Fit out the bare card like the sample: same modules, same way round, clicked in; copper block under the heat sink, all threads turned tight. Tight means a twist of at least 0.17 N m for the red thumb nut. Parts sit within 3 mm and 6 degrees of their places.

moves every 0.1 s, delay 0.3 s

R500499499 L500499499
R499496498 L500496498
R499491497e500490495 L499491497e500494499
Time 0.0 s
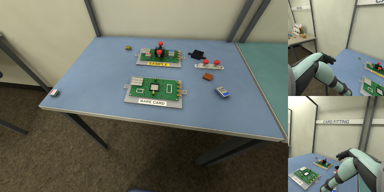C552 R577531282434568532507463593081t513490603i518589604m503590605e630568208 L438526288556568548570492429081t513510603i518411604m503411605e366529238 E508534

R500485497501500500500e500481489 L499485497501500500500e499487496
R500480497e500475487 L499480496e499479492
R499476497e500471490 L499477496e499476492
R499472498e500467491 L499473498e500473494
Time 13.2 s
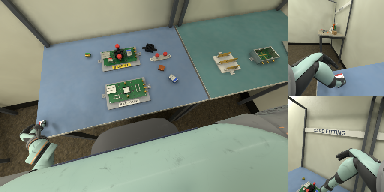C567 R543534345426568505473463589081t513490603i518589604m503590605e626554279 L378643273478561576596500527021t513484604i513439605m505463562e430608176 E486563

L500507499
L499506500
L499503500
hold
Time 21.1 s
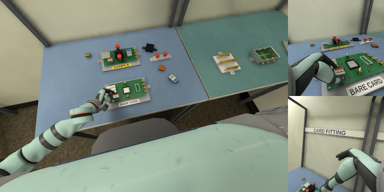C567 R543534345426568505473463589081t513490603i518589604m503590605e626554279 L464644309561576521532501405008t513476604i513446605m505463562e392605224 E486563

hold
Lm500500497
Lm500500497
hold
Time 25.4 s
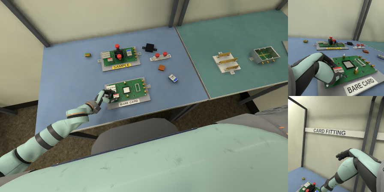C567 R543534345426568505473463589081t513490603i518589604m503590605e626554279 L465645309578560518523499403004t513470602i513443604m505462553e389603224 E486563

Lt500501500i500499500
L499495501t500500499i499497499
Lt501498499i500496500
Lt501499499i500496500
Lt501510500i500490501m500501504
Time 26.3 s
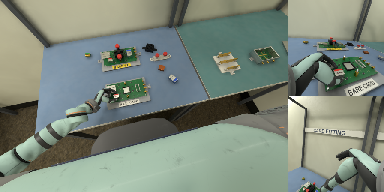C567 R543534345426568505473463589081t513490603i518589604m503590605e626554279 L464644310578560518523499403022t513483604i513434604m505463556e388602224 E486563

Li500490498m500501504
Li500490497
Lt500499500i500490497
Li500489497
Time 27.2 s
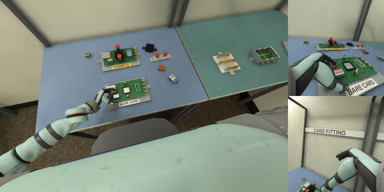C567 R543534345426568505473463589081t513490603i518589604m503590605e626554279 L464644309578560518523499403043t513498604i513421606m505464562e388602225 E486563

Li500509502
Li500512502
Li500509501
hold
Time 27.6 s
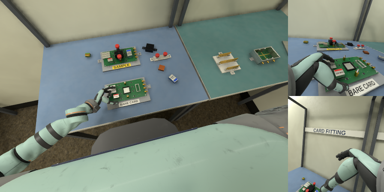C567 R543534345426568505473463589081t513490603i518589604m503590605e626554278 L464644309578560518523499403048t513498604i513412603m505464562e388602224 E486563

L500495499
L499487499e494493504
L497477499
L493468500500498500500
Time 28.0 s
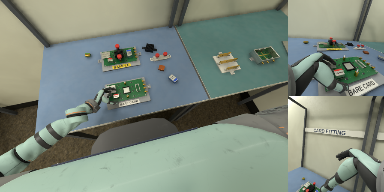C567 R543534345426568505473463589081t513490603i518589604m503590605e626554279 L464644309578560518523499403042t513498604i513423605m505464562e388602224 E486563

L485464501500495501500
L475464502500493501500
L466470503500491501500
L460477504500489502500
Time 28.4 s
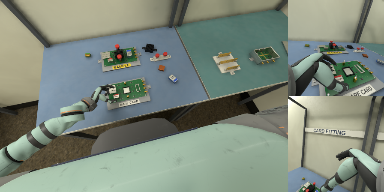C567 R543535345426568505473463589081t513490603i518589604m503590605e626554279 L463635310578560519524499403042t513498604i513423605m505464562e385598225 E486563

L459483504500488502500e487482487
L461490503499488502500
L467494503499490502500
L475497502500492501500
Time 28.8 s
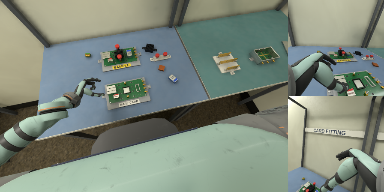C567 R543535345426568505473463589081t513490603i518589604m503590605e626554279 L449623312573562529537500407042t513498604i513423605m505464562e378590221 E486563

L485498501500495501500
L494498500
hold
L500499499
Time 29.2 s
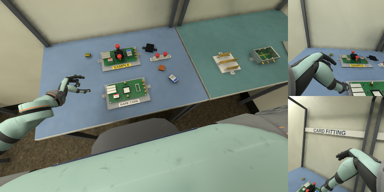C567 R543534345426568505473463589081t513490603i518589604m503590605e626554279 L434620314566564539551499414042t513498604i513423605m505464562e375585216 E486563

L500499499
Rm500499500
Ri498500500m500487500
Ri497500500m500460488
Ri496500500m501453471
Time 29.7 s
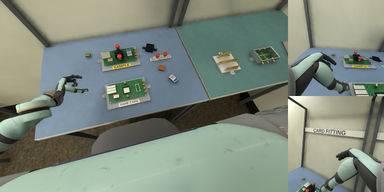C567 R543534345426568505473463589081t513490603i518589604m503589605e626554279 L432620314565565540552500415042t513498604i513423605m505464562e374584216 E486563

Rm502463460
Ri498500500m502483468
hold
hold
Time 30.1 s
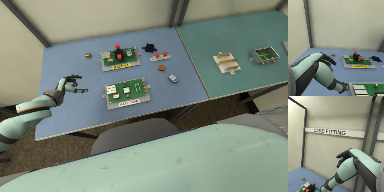C567 R543534345426568505473463589066t513490603i515589604m504546587e626554279 L432620314565565540552500415042t513498604i513423605m505464562e374584216 E486563

Rm500499498
Rm500500499
R497498498499499503500
R492496496496498508500e500504500
R488494495494497513500e499504501
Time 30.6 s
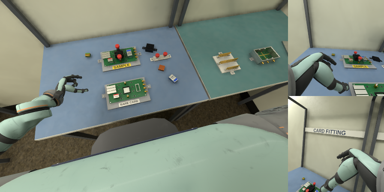C567 R543534345426568505473463589061t513489603i513589604m505536563e626554279 L432620314565565540552500415042t513498604i513423605m505464562e374584216 E486563

R484491493491496518500e497508504
R482488491487494523500e496512505
R481484491484493529500e495514505
R482480493480493534500e494516506
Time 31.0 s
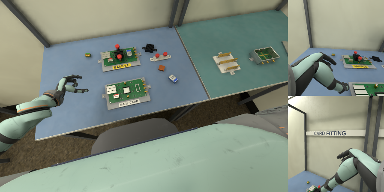C567 R539533344417556498475466591061t513489603i513589604m505537563e625557280 L432620314565565540552500415042t513498604i513423605m505464562e375585216 E486563

R485477495474493538500e492519508
R490476501468492542500e490520509
R495478508463491545500e488522510
R500485517458492547500e487523510
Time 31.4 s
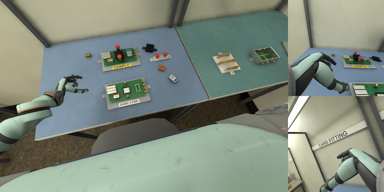C567 R530524340403509479478481596061t513489603i513589604m505537563e623563283 L432620314565565540552500415042t513498604i513423605m505464562e375585216 E486563

R504496527452492548500
R504512537446492548500
R500532542442493546500e480522512
R492553543440496540500e478522513
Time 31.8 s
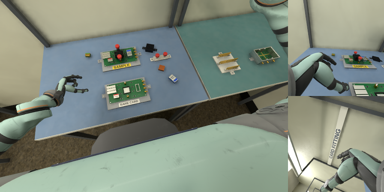C567 R530514346426434486465520591061t513489603i513589604m505537563e617573287 L432620314565565540552500415042t513498604i513423605m505464562e375584216 E486563

R482572542441498528500e478516516
R472587536444500514500e478510519
R465595525447500502500e477505521
R461598510450497493500e477501521
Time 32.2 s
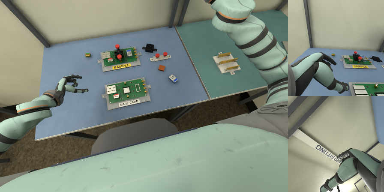C567 R530532367478418554432552552061t513489603i513589604m505537563e607583293 L432620314565565540552500415042t513498604i513423605m505464562e375585216 E486563

R458598492451493487500e476498522
R456594473453489483500e474495524
R456589452454485477500e470491527
R463581434457482470500e465486531
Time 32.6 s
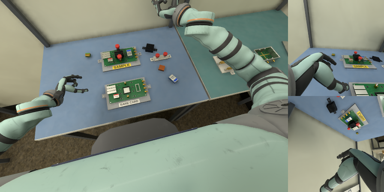C567 R516571378481471594430571508061t513489603i513589604m505537563e599585299 L432620314565565540552500415042t513498604i513423605m505464562e375585215 E486563

R478570427462480464500e462479532
R499556431469480460500e461475531
R518540441476482458500e462473527
R532526455482483458500e463473522
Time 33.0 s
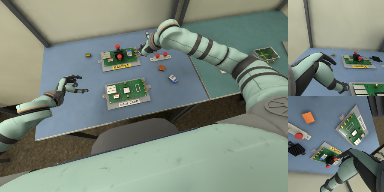C567 R497613358465543583461574445061t513489603i513589604m505537563e586583310 L432620314565565540552500415042t513498604i513423605m505464562e375585215 E486563

R540513470487485459500e466472518
R543503482490487462500e469473514
R541495492493489465500
R538489500495490469500
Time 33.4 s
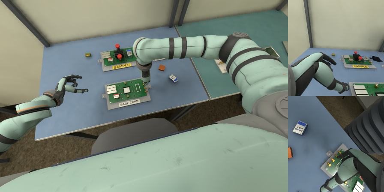C567 R506635330494587550528549417061t513489603i513589604m505537563e568569323 L433620314565565540552500415042t513498604i513423605m505464562e375585215 E486563

R533486505497492473500
R528485507498494477500
R523486507499496482500e486487503
R517487506500497486500e490491502
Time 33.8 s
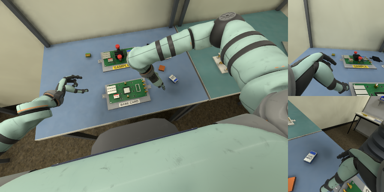C567 R522634327526586543557522421061t513489603i513589604m505537563e560561327 L433620314565565540552500415042t513498604i513423605m505464562e375585215 E486563

R511490504500498491500
R506494502500500495500
hold
hold
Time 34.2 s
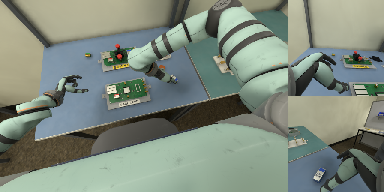C567 R534627330547576545567502426061t513489603i513589604m505537563e553553328 L433620314565565540552500415042t513498604i513423605m505464562e375584215 E486563

hold
hold
hold
R502498499
hold
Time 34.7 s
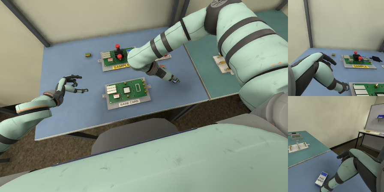C567 R534626330550574544567500426061t513489603i513589604m505537563e553552328 L433620314565565540552500415042t513498604i513423605m505464562e375584215 E486563

hold
R502500499
R505506502t500506501i500494501
R509513506t500511501i500489501
R513519509501499500500t500509501i500492501
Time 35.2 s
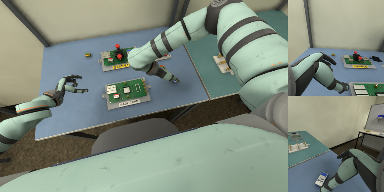C567 R535626330550574544567500426061t513489603i513589604m505537563e553552328 L433620314565565540552500415042t513498604i513423605m505464562e375584215 E486563

R515524511t500506500i500494500
R515527511t500505500i500496500
R514527510t500507501i500492501
R510523506t501527498i501473498m500500498
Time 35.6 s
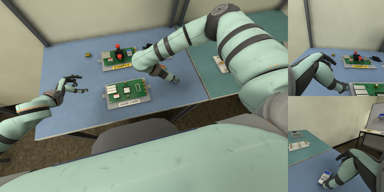C567 R539633334550574545567500426047t513499605i513579605m505537563e555557327 L433620314565565540552500415042t513498604i513423605m505464562e375584215 E486563

R505518503t500507500i500492500m500500499
R502513501t500496499i500506499m500499500
R501508499t499487500i499515500m500500501
Rt497485500i498516500
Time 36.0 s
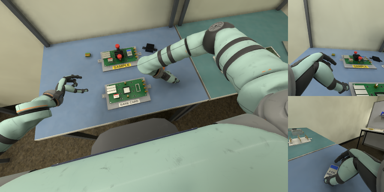C567 R544645338550574545567500426023t513514605i513563606m505537562e559568324 L432620314565565540552500415042t513498604i513423605m505464562e375584215 E486563

R502503501t498493500i497511499
Rt499499500
Ri500499500
Ri501496501
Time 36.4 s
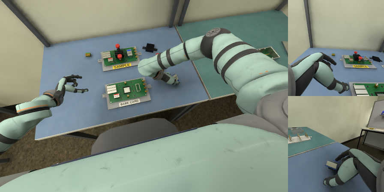C567 R544648338550574545567500426043t513502605i513578605m505537562e558571323 L433620314565565540552500415042t513498604i513423605m505464562e375584215 E486563

Ri501495501
R500498499
hold
hold
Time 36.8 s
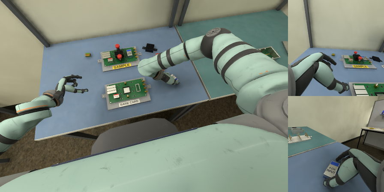C567 R544648338550574545567500426041t512503605i513577605m505537562e559571323 L433620314565565540552500415042t513498604i513423605m505464562e375584215 E486563

hold
R501498499t500501500i500499500
Rt500506500i500493500
Rt500510500i500489500
Rt500510500i500490500
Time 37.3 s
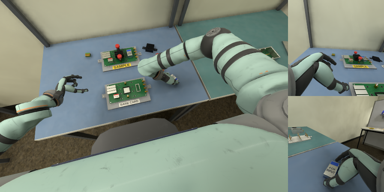C567 R544648338549574545567500426040t512503605i513575606m505537562e558571323 L433620314565565540552500415042t513498604i513423605m505464562e375584215 E486563

Rt500509500i500496500
Rt501500500i500497500
Rt501507499i501489498m500500498
Rt501515498i502481497m500500497
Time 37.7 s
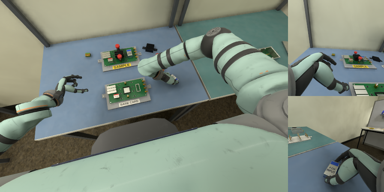C567 R544648338549574545567500426029t512510605i513567606m505537562e558571323 L433620314565565540552500415042t513498604i513423605m505464562e375584215 E486563

Rt501518497i502482496
Rt501521496i502480496m500500497
Rm500500497
hold
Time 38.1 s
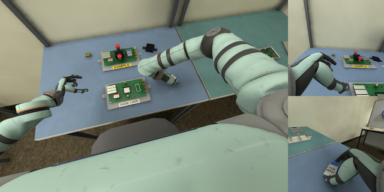C567 R544648338549574545567500426029t513510605i513565605m505537561e558571323 L433620314565565540552500415042t513498604i513423605m505464562e375584215 E486563

Rm500500497
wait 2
Rm500500498
R501499500
hold
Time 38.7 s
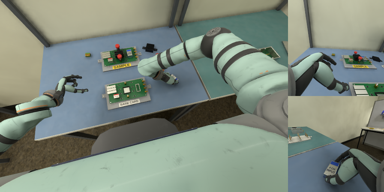C567 R544648338549574545567500426028t513511604i513565605m505537555e558571323 L433620314565565540552500415042t513498604i513423605m505464562e375584215 E486563

Rm500501498
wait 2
R500492499500499500500
R499485498500497500500
R495481496500489500500e503489503
R490480494500480500500
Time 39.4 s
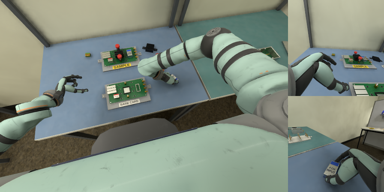C567 R544648338549574545567500426028t513511604i513565605m505538552e558571323 L433620314565565540552500415042t513498604i513423605m505464562e375584215 E486563

R486482493500474500500
R483486492500470500500
R481489492500468500500e491491503
R482491492500468500500e492493502
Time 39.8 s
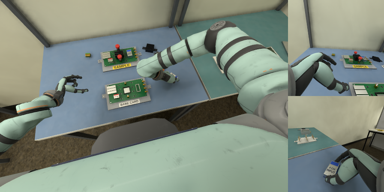C567 R540640337538574555582500443028t513511604i513565605m505538552e559565325 L432620314565565540552500415042t513498604i513423605m505464562e375585215 E486563

R483493492500468499500e494495502
R483494493500468500500e496496501
R483496493500468500500
R483496494500468500500
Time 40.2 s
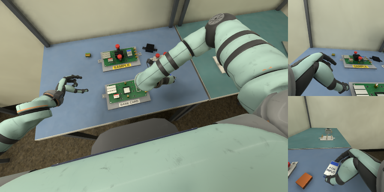C567 R531636334511574566598501482028t513511604i513565605m505538552e557562326 L433620314565565540552500415042t513498604i513423605m505464562e375585215 E486563

R483497494500468500500
R483498494501468501500
R483499494501467501500e515496500
R483499495500467500500e506485503
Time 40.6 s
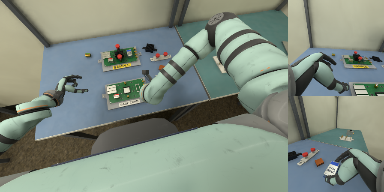C567 R521634331475575562593500537028t513511604i513565605m505538552e560563326 L433620314565565540552500415042t513498604i513423605m505464562e375584215 E486563

R482500496500468500500e495475506
R481501496500467501500e495475505
R481501495499467500500e504481502
R481502496499467500500e508484501
